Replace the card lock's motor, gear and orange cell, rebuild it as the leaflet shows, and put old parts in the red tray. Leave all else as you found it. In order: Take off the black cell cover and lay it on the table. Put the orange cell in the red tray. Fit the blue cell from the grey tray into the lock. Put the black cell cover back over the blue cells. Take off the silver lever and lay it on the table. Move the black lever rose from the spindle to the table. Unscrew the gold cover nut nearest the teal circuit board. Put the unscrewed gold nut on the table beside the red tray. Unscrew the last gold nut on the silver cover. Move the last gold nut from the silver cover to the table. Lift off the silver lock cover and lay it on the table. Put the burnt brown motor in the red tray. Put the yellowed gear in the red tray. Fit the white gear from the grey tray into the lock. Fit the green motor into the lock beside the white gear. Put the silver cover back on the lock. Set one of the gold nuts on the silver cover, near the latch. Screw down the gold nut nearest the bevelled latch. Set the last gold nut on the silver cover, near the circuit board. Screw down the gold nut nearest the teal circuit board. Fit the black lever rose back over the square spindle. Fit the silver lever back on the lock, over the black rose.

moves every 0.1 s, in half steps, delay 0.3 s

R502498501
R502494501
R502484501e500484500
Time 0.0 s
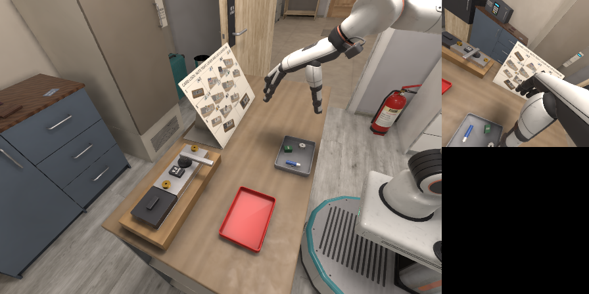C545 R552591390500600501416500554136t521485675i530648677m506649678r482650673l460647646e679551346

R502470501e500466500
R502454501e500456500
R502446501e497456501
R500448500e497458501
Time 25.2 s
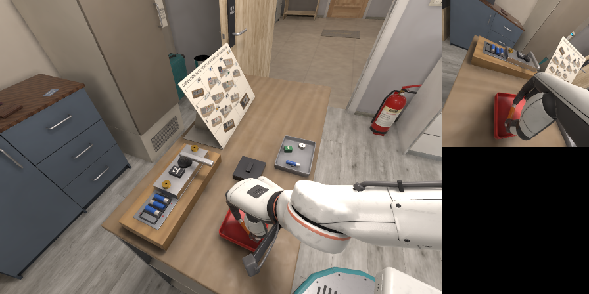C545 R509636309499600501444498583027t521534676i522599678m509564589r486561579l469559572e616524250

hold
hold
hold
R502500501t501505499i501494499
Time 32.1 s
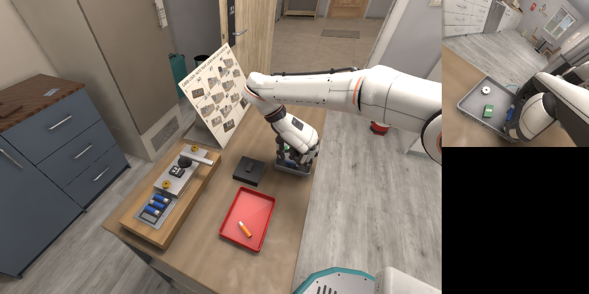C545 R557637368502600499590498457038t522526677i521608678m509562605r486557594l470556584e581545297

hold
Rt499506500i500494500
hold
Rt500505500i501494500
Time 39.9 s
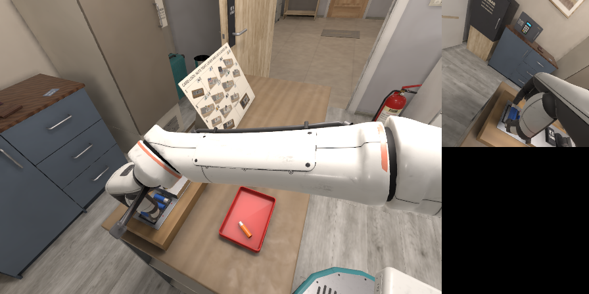C545 R441621315499600502411498545027t521534677i521599678m509564589r486561579l469559572e569538268

R502516501
R503510499
R502508501
hold
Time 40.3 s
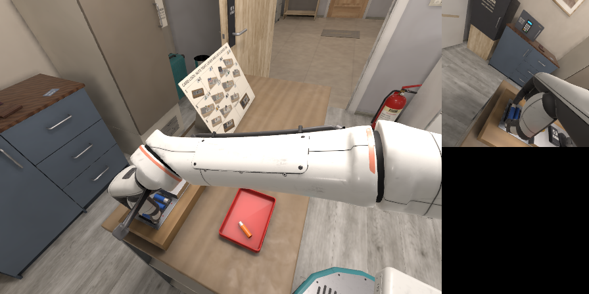C545 R441625316499600501410499545027t521534677i521599678m509564589r486561579l469559572e568539268

hold
hold
Rt500505499i500495499
R503498499t500502500i500498500
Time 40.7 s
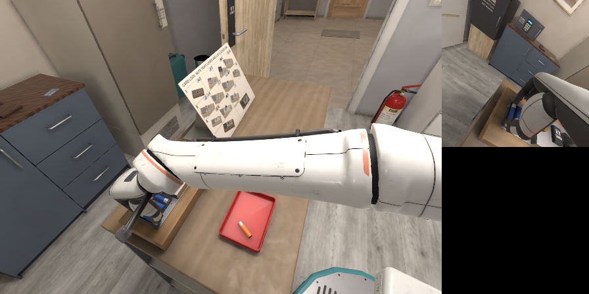C545 R441627316499600501410499545027t521533677i521599678m509564589r486561579l469559572e568539268

Rt500499500i500501500
Rt500499500i500501500
R502496501t500498500i500502500
R502494501t500498500i500502500
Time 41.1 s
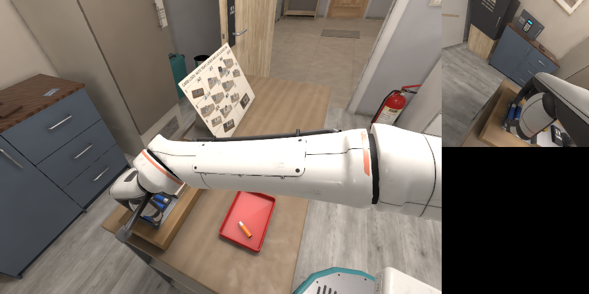C545 R441627316499600501410499545028t521533677i521600678m509564589r486561579l469559572e568539268

R502490501t500494500i500506500m500499502r500499502l500499502
R503484499i500505500m500499508l500500504
R503478499m500497511r500497508l501497507
R502476501m499498510r500498506l502496506
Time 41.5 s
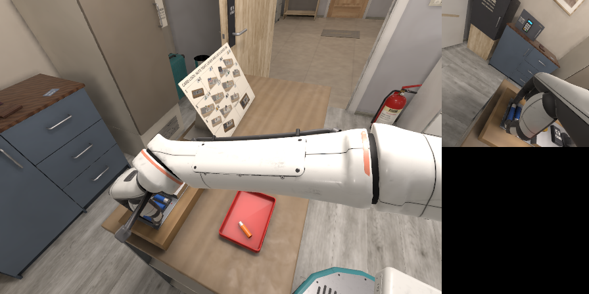C545 R441627316499600501411499545031t521531677i521602678m509564589r486561579l469559573e568539268

R502482501m499499507l501498506
Rm500501505r500498505l501499504
hold
Rr500499504l501500502
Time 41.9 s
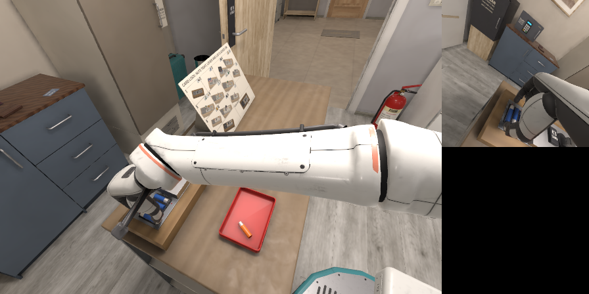C545 R441622316499600501410499545037t521526677i521607678m509561601r486558587l470556580e569539268

Ri500501500
Rt500496501i500506502l500500501
Rt500483502i500520502r500500501
Rt500469501i500531500
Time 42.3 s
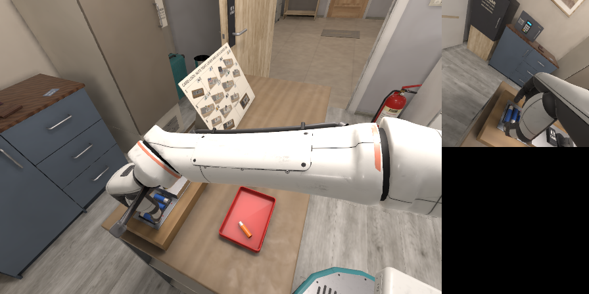C545 R441622316499600501410499545038t521526677i521607678m509562605r486556592l470555584e569539268

Rt501466498i501532497r500501501
Rt501476496i501521496r500501501
hold
Rt500496499
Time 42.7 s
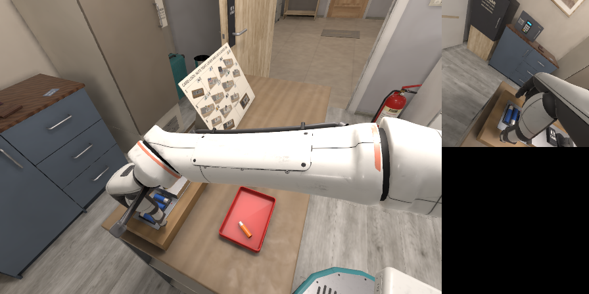C545 R441622316499600501411499545090t521491677i521643678m509562605r486557593l470555584e569539268

hold
hold
hold
hold
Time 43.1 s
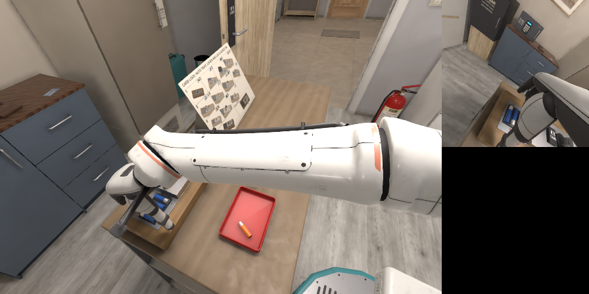C545 R441622316499600501411499545100t522484675i522648676m509562605r486557593l470555584e569539268

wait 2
R509480505t500505501i500490502
R519462510t500511501i500484502
R540448523t500514501i500484501
R558448535t500511501i500490500
R575452546i499496500
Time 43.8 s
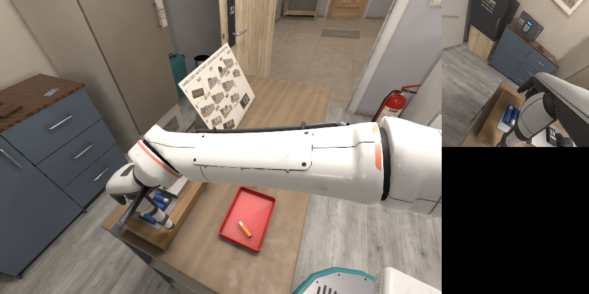C545 R443618317499600501411499545090t522488676i522638678m509562605r486557593l470555584e570537268

R582460550
R589468554t499502498
R593472556t499497499i500498500
R592480558t500502500i501493500m500500498r499500498l501501498
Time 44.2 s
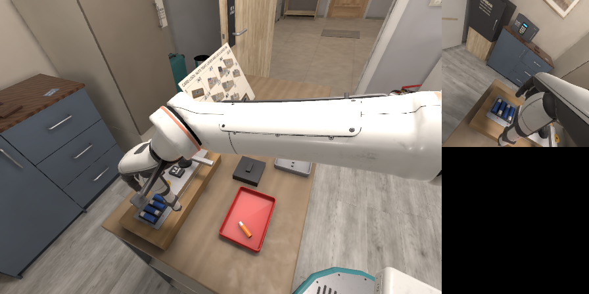C545 R455610324499600501411498545073t522501678i521629678m509562605r486557593l470555584e582532267

R592486558t500503500i501500500m499500500r499500500l501500500
R594492558i500499500
R593498556t500503500i500504500
R593506556m500500501r500500501
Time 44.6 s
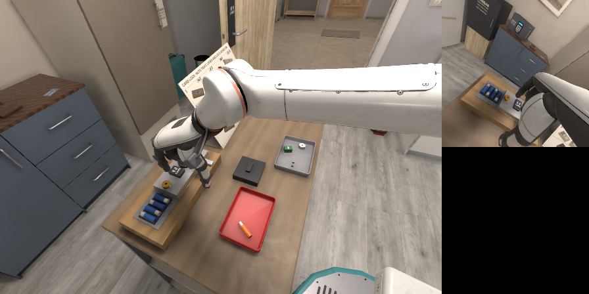C545 R477604338498600501411498545070t521502677i522624678m509562604r486557592l470556583e593528266

R593514556500500500500i500502500
R591526555
R587536553
R575550546
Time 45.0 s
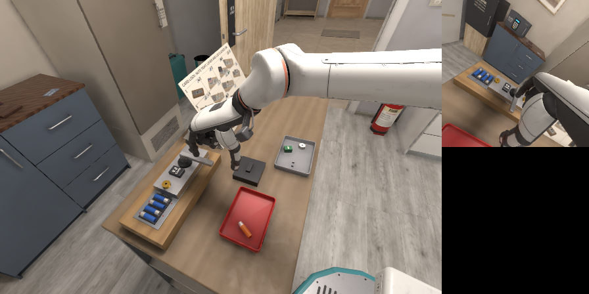C545 R495605348498600501410498544069t521505677i522628678m508562605r486557594l470555584e601526265

R562558537
R545564526
R530562516501498498500
R514552507
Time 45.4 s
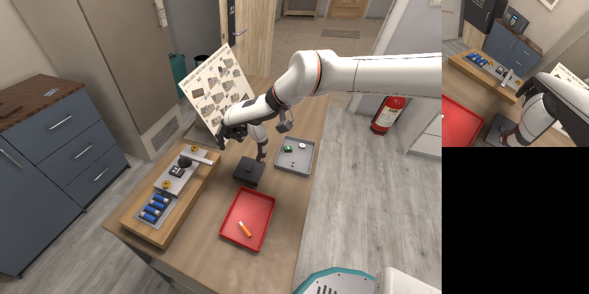C545 R514616359498600500410498544069t521505677i522628678m508562606r486557594l470555584e604526266

R507542504
R503522499
R501506498
R501498498
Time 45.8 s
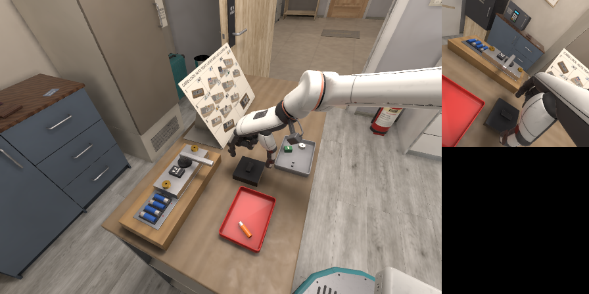C545 R518627362498600500410498543069t521505677i522628678m508562606r486557594l470555584e602527270

hold
hold
hold
hold
R499498497
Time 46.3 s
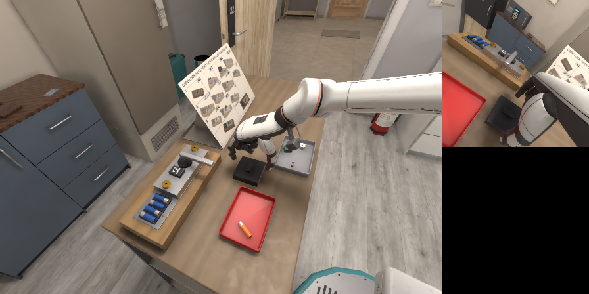C545 R518629362498600501410498543069t521505677i522628678m508562606r486557594l470555585e602527270

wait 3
R503514499
R503530499
R501536498
R501530498501502498500
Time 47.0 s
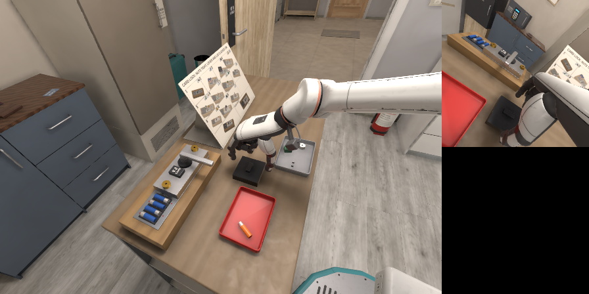C545 R518630362498600501410498543069t521505677i522628678m508562606r486557594l470555585e602527271

R501526498
R501520498
R501512498
hold
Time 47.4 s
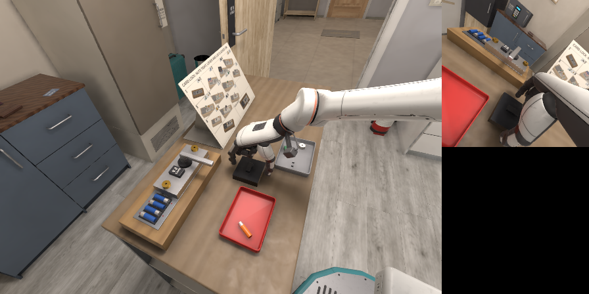C545 R518636362499600501410499544069t521505677i522628678m508562606r486557594l470555585e600528273

hold
hold
Rt500504500i500496500
hold
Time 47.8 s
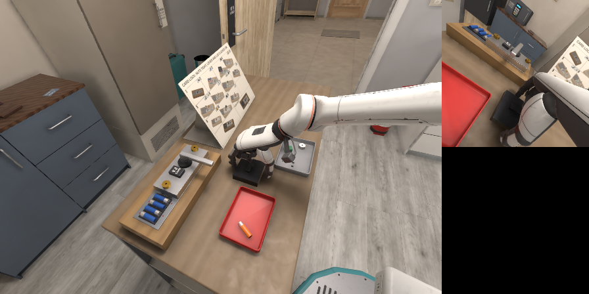C545 R518639362499600501410499544069t521505677i522628678m508562606r486557594l470555585e600528273

Rt500504500i500496500
Rt500504500i500496500
Ri500496500
Rt500503500i500496500
Rt500503500i500496500
Rt500504500i500501500
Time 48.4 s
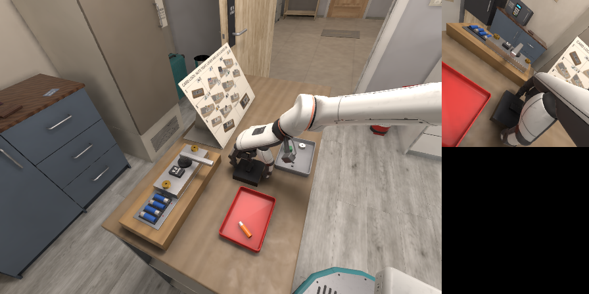C545 R518639362499600501410499544060t521510677i522622678m508562606r486557594l470555585e600528273

Rt501517499i501483499m500500498r500500498l500500498
Rt502536496i503464495m501499495r500500496l500500496
Rt503550490i505448488r500500496l501500496
Rm500500495r500500496l501501496
R503490499t504553488i505448487m500500495r500500496l501501496
R501474498r500501496
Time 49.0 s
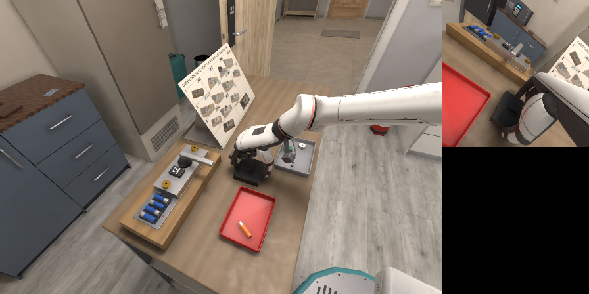C545 R518639362499600501410499544055t521514677i522618678m509561601r486557590l470555581e600528273

R499454497m500500496r500501496l501501497
R497438496i505447487m500500496r500501496l500501497
R492424494
R483412489m500500496r500501497l500501497
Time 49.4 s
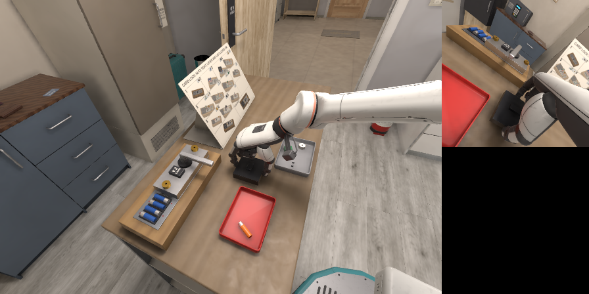C545 R518632361499600501410499544054t521515677i522619678m509562595r486557585l470557576e601527271

R471408482
R460412477m500501497r499502498l500501498
R446420469
R437432465m500502498r499502499l500501499
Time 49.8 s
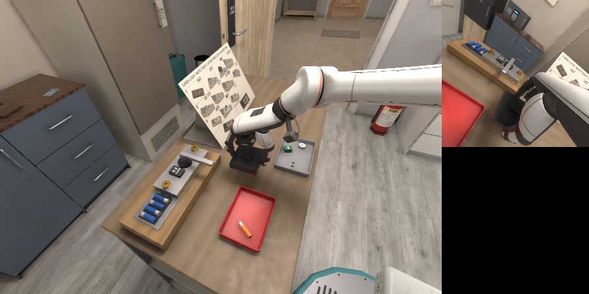C545 R513614359499600501410499544054t521515677i524619678m509562591r486558581l469558573e603526266

R428444460
R421454456t505552488r500502499
R416468453499500502500
R417478452
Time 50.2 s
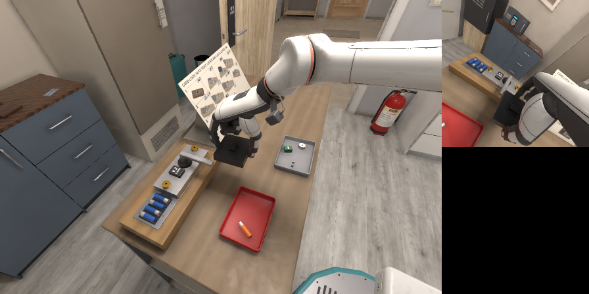C545 R500601352500600501410499545055t521515677i524619678m509564589r485560580l469559572e601526265

R417490452
R413498450
R414508452
R416516453
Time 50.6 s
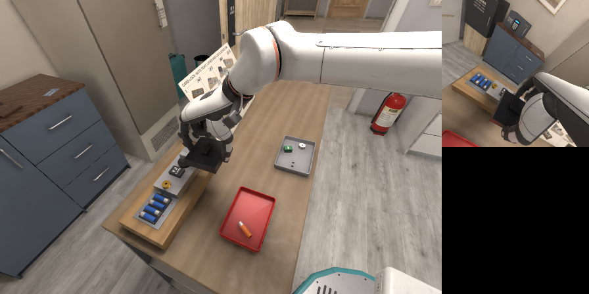C545 R481596342500600501411500545055t521515677i524619678m509564589r486561580l469559572e594528267

R419526453
R422534454
R430542461t506552488i503447487
R441550466
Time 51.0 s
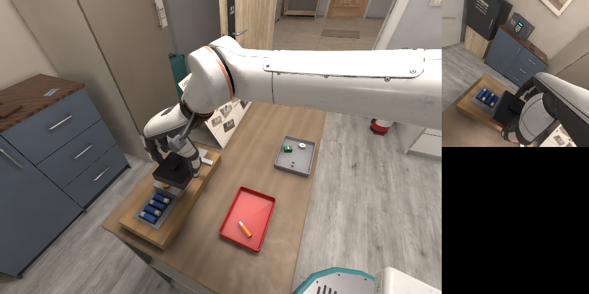C545 R462600332500600501411500545055t521515677i524619678m509564589r486561580l469559572e583531269

R455554474
R469552481
R484546492
R493538496
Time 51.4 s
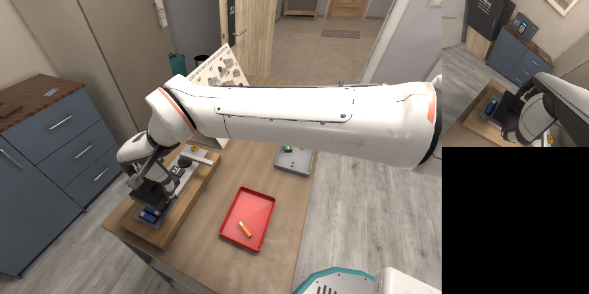C545 R448611324500600501410500545055t524515677i522619678m509564589r486561580l469559572e573536270

R498524499
R503510499
hold
hold
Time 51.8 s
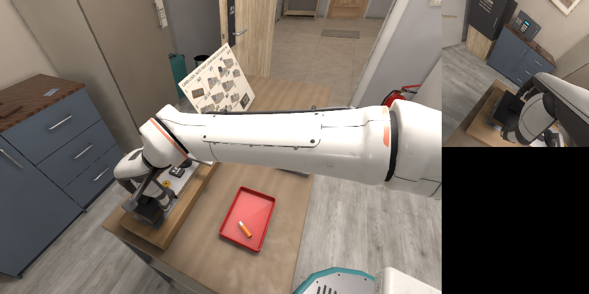C545 R445619323499600501410499544055t524515677i522619678m509564589r486561580l469559572e570538270

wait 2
Rt503552488
R504498502
hold
R504498502
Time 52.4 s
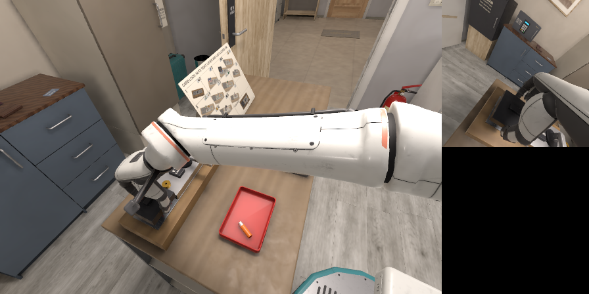C545 R445619323499600501410499544055t524515677i522619678m509564589r486561580l469559572e571538270

hold
hold
R500508500501500498500
R498520499502498496500t502552488
R500524500
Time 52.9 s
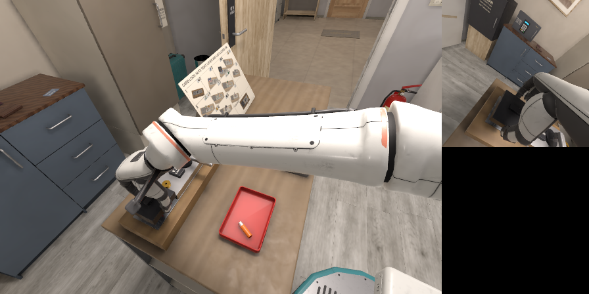C545 R445620323499600501410499545055t524515677i522619678m509564589r486561580l469559572e571538270

R502518501
R503514499
R503512499
R503512499
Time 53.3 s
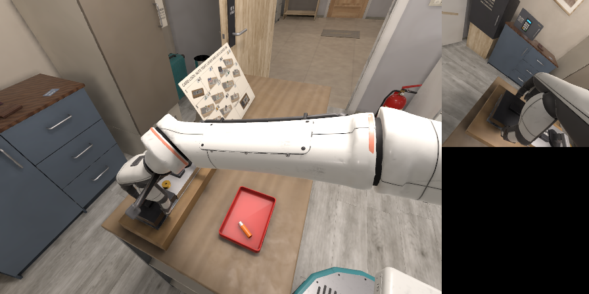C545 R445624323501600502410500544055t523515677i522619678m509564589r486561580l469559572e569539271

R502512501
R502518501
R504522502
hold
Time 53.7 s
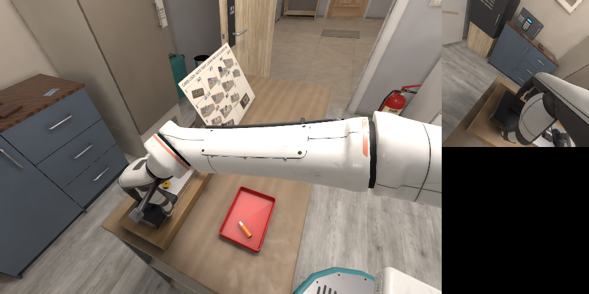C545 R445626323500600502410499544055t522515677i522618678m509564589r486561580l469559572e569539271

R504518500
R504506500
R503494499
R502492501
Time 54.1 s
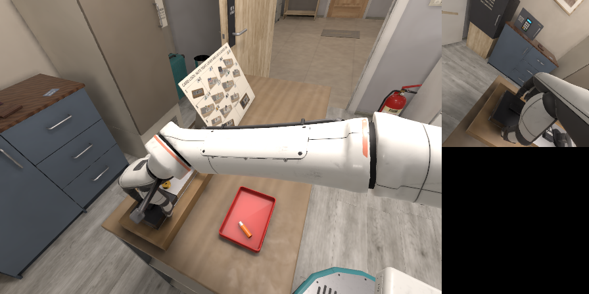C545 R445626323500600502410499544055t522515677i522618678m509564589r486561580l469559572e569539271

hold
R504492500
hold
Rt502540493i503459493
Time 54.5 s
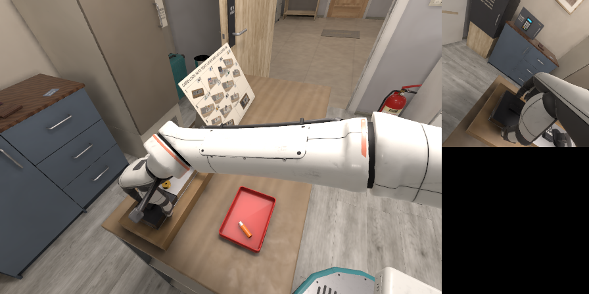C545 R445626323500600502410500544055t523515677i522619678m509564589r486561580l469559572e569539271

Rt501514499i501486499
R502490501t500499500i500501500
Rt500499500i500501500
Rt500498500i500501500
Rt500499500i500502500
Rt500495500i500505500m500499503r500499502l500499502
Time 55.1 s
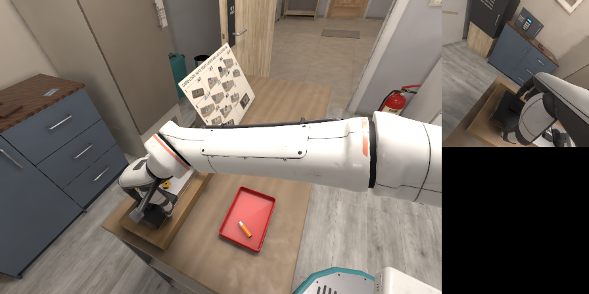C545 R445625323500600502410499544059t523512677i522621678m509564589r486561580l469559572e569539271

Rt499489499i500510500m500499508r500500505
Rt499489499i500510500m500499508r500497508l501497507
Rt499494500i500505500m500500509r500498505l501499504
Rm500500508r500499503l501498507
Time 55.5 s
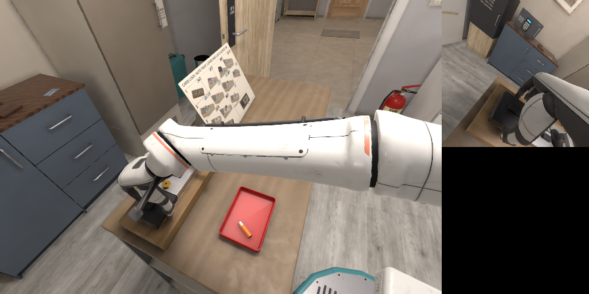C545 R445625323500600502410500544067t522507677i522627678m509563592r486560582l468558574e569539271

R503494499t500506500i500497500m500499508r500499507l501499507
R503480499t500512500i500491500
R504464502500502500500t500512500i500488500r500499505
R507458508500510500500t500512500i500488500
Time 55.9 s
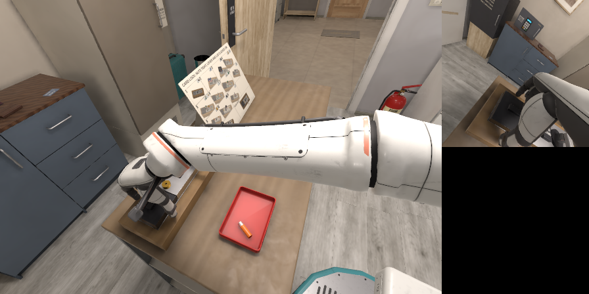C545 R445625323501600502410500544071t522504677i522630678m509562605r486558591l470555583e569539271

R510464515500522500500t500510499i499488497
R512474520500530500500t500509495i500488490
R514484525500532500500t500509488i501488483
R516488529500534500500t501509483i502489482
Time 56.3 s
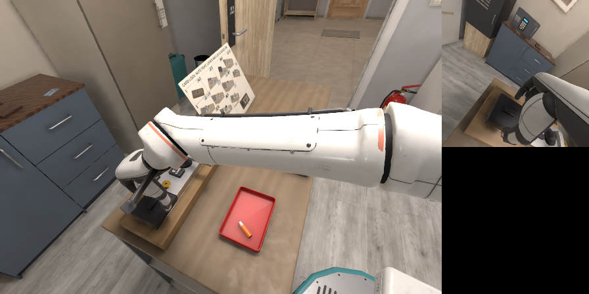C545 R446618325500600501414500551050t522517676i522616677m509562606r486557594l470556585e570538270

R516490529501536498500t500504491i502490489
R516490529501536498500t501505490i501497496
R516492529501534498500t501506494i500496500
R516492529503534499500t501504495i500497500
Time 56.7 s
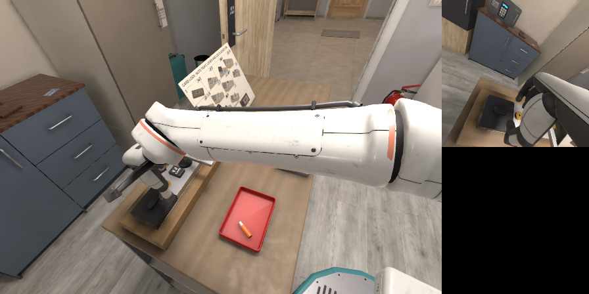C545 R449615331500600500430500572030t522529661i523599657m509562606r486557594l470556585e570538269

R516494529501536498500t500502498
R516494529501534498500t500502500
R516494529501534498500
R516494529501536498500t501502499i501498499
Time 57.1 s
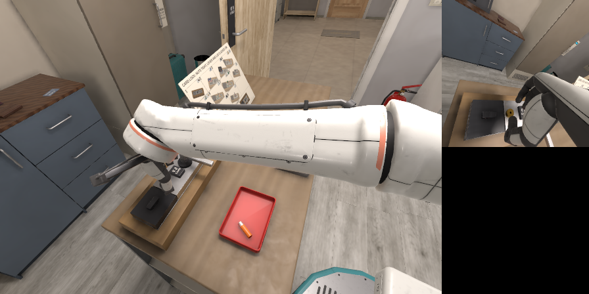C545 R453613338500600500455500589023t523534655i524595657m509562606r486557594l470556585e568540270

R516494529501536498500t501507498i501493498m500500497r500500497l500500498
R516494529501536498500t500501500i500499500m499500500r500499500l501500500
R516494529501534498500t500505499i500496499m500500498r500500498l501500498
R516496529501534498500t500499501i499504501m500500502r500500501l500500501
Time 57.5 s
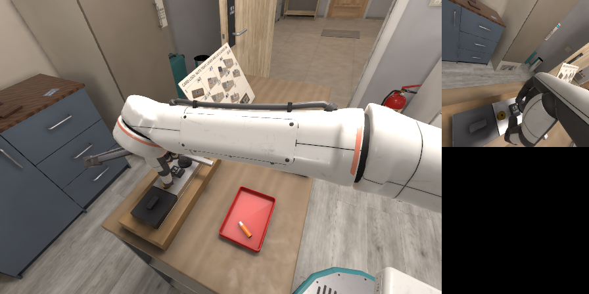C545 R456612345500600500480500598016t524539654i525591655m509562604r486557592l470556584e563543272

R516496529501534498500l500500501
R518496530501536498500
R517496532501536498500i500501500r500500501
R517496532501536498500
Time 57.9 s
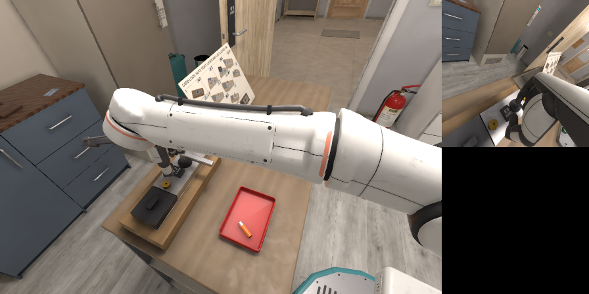C545 R459611351500600500507500600018t524539655i524594656m509561605r486557593l470555584e558549275

R518496530499534497500
R516496529498534499500
R516498526500532500500
R512500515499520497500
